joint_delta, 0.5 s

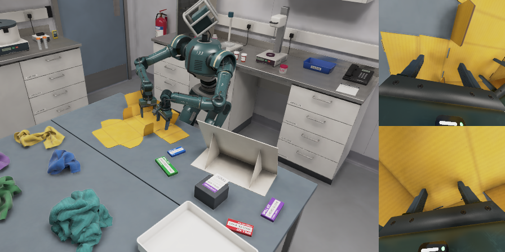R joints 68 24 -88 91 69 -83 -7, 443 -66 15, 0 0 -100, 97 -24 0, 75. L joints 58 38 -64 94 72 -87 47, 480 150 63, 1 -19 -98, -4 -98 19, 84. Torso joints 401. Base. Camera 1399 1440 1028, -56 -64 -53, -76 64 4

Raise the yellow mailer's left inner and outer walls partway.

R488495493482495514491501 L461631497578483490444515 T499 B500500500
